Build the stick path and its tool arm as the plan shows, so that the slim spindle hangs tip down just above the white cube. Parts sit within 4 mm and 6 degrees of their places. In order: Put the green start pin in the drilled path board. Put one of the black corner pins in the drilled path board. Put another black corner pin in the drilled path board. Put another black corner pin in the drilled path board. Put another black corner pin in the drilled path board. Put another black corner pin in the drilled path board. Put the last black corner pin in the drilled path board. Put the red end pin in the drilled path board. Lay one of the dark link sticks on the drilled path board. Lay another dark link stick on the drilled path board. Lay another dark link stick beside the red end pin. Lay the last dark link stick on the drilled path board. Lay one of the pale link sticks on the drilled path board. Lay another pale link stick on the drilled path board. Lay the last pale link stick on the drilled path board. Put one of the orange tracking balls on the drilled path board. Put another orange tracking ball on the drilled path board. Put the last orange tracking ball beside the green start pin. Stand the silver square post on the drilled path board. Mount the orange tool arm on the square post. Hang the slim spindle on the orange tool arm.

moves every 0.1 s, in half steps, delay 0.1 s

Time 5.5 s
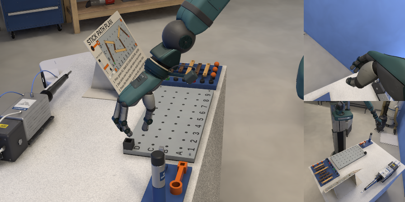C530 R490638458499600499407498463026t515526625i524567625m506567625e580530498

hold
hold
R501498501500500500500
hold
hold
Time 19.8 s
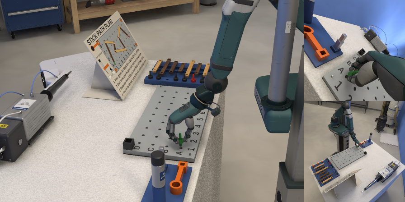C530 R521707545500600500400500500012t515533624i524560625m506562625e578571549

hold
hold
R501502499500500503500
R501504499499500504500
R501506499
R500510500
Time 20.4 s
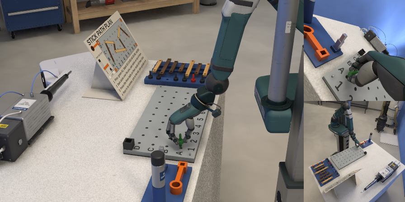C530 R521708545498600500400498500012t515533624i524560625m506562625e578571549

R500510500
R500510500
R500508500
R500508500
R500506500
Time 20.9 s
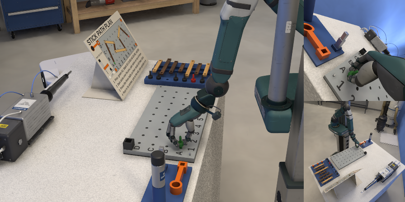C530 R521710545498600500400498500012t515533624i524560625m506562625e576573549

hold
hold
R500510500
R500518500t501518493i498493497m499489495
R500514500t500506498i499498499m500496498
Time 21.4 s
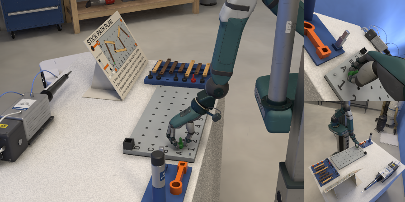C530 R521712545498600499400498500012t515533624i524560625m506562625e575574549

Rt500499500i500501500m500501500
Rt500497500i501503500m500504500
Rt500496500i501505500m500505500
Rt500495500i500507500m500506500
Rt500495500i499505500m500503500
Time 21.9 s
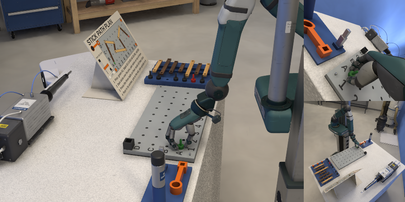C530 R521713545498600499400498500020t515529624i525564625m506566625e573575549

Rt500495500
R500496500i499500501m500499500
R500480500
R500456503500500500500t500500501
R499432510500502500500t500502501
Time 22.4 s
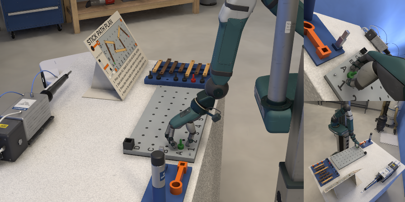C530 R521711545498600499400498500028t515524624i524568626m506568625e574574549

R497424527500506500500t501500500
R488446560500514500500t500502500
R482474590500522500500
R478494607500526500500
R476498611501524499500
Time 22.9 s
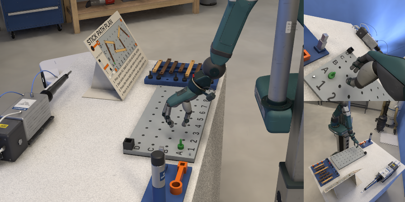C530 R519697556498600500401498510026t515526625i524567626m506568625e585565554

R478500613501524499500
R479500614500524500500
R481500615500522500500
R479500614500522500500
R482500614500520500500
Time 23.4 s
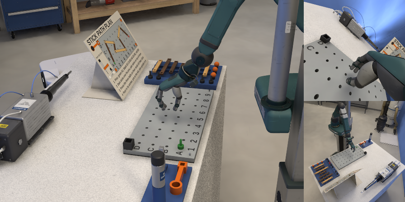C530 R513697584499600500405499531026t515526625i524567626m506568625e584568565

R482500614501518501500
R481500615503518500500
R479500614500518500500
R481500613500518500500
R482500611501516501500
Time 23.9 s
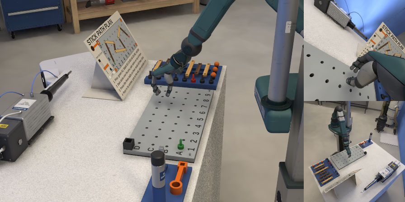C530 R507697613500600500412500547026t515526625i524567626m506568625e581574578

R481498613501514501500
R481498613501514501500
R479500611500514500500
R480500610500512500500
R480500610501512501500
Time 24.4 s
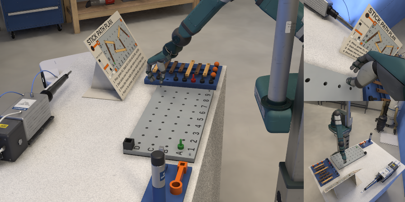C530 R501697644500600499420500560026t515526625i524567626m506568625e579584590

R480500610501512501500
R480500610501510501500
R480500607501510501500
R481500597501508501500
R485504584501506501500
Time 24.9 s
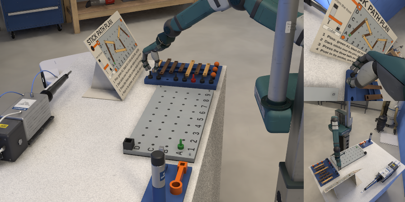C530 R495697672500600499427500568026t515526625i524567626m506568625e577601602

R491512557501504501500
R494518533
R496518513
R499516504
R501510501500500500500
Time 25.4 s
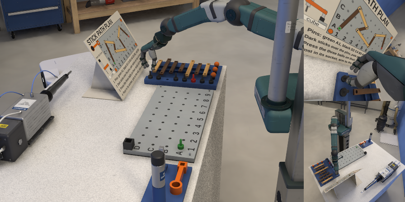C530 R493700683500600500428500570026t515526625i524567626m506568625e576617607

R503506500
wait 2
R500500500
hold
R500502500
R500512500
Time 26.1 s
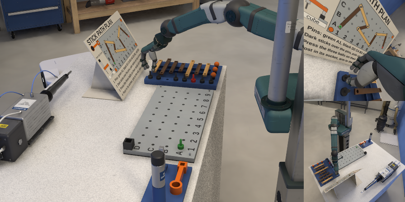C530 R493702683500600500428500570026t515526625i524567626m506568625e576618608

R500526500
R500532503
R500530503
R501528499
R501522499
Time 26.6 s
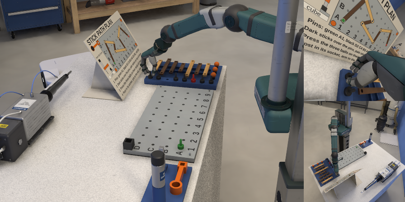C530 R493708683501600500428500570026t515526625i524567626m506568625e575623608

R500516500
hold
hold
hold
Rt500506500i500494500m500495500
hold
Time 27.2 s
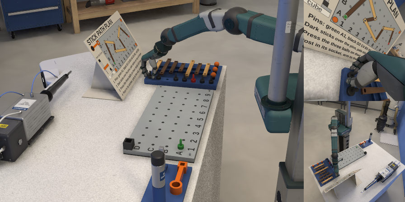C530 R493712683500600500428500570025t515526625i524567626m506568625e575625608

Rt500506500i500493500m500495500
R500500500t500500499i500493500m500495500
R500502500i500493499m500495500
Rt500503499i500497499m501500500
Rt501514497i499495498m500497498
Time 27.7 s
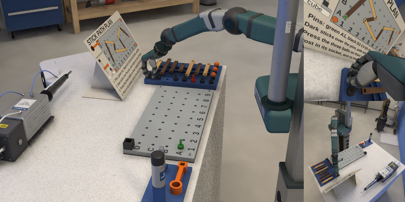C530 R493712683500600500428500570016t515527625i524558626m506560626e575625608

Rt503525493i498492497m500494496
Rt504529489i497487495m499488494
hold
Rt503527490i497486495
Rt503526490
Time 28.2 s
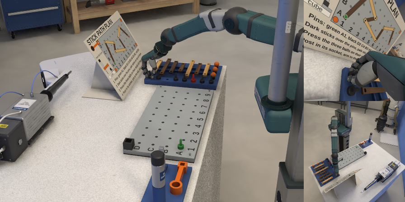C530 R493712683500600500428500570012t515532624i524559626m506561625e575625608

hold
hold
R501478501
R500456497
R501436479500498500500
R499432453500496500500
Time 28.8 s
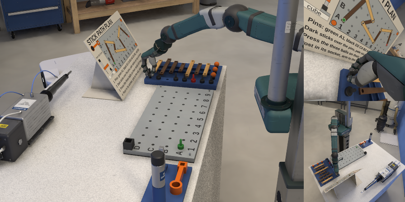C530 R493709683500600500428500570012t515532624i524559626m506561625e575621608

R497444424500492500500
R495464403500488500500
R496484393500486500500
R494494388499486499500
R494498388499486499500
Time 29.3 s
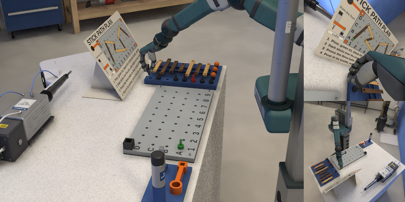C530 R492696663499600501423499564012t515532624i523559626m506561625e576598599

R493500390499486499500
R494500388499484499500
R493500387499484499500
R493500387499484499500
R494500388500484500500
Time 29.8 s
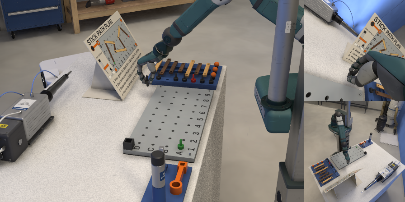C530 R491696634500600501415500553012t515532624i523559626m506561625e575586586

R494500388500482500500
R493500387499482499500
R493500387499482499500
R494500386499482499500
R494500386500480500500
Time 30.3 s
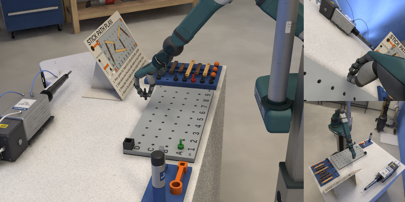C530 R490696606500600500408500538012t515532624i523559626m506561625e575580574

R493500387500480500500
R493504387500480500500
R494510391499482499500
R495524405499484499500
R496536425500486500500
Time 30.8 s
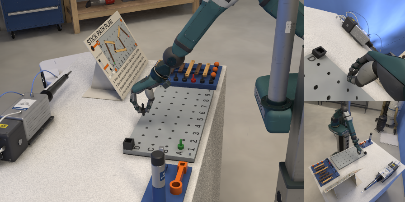C530 R488697577500600500402500521012t515532624i523559626m506561625e573577563

R498540452
R499534477499496501500
R500524492
R500516497
R501510499
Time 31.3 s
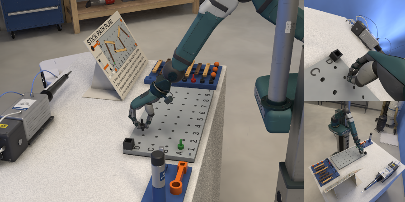C530 R488705567500600500401500514012t515532624i523559626m506561625e569582559

R500506500
R500502500
hold
hold
R501500499499502501500
R501502499
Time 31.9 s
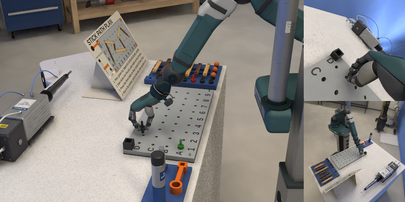C530 R488707567500600500401500514012t515532624i523559626m506561625e568583559

R501502499497504503500
R501502499497504503500
R503506500
R503510500
R500510500
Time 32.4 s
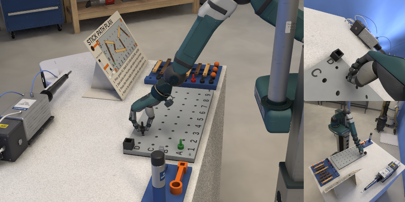C530 R488707566498600498401498517012t515532624i523559626m506561625e568583559

R500510500
R500508500i498485494
R500508500
hold
hold
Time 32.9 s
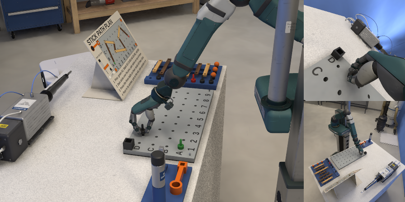C530 R488710566498600498401498517012t515532624i525557626m506561625e566585559

hold
R501510499
R501518499t502520493i497490496m500491496
R500514500t501507498i499497499m500497499
Rt500499500i500501500m500501500
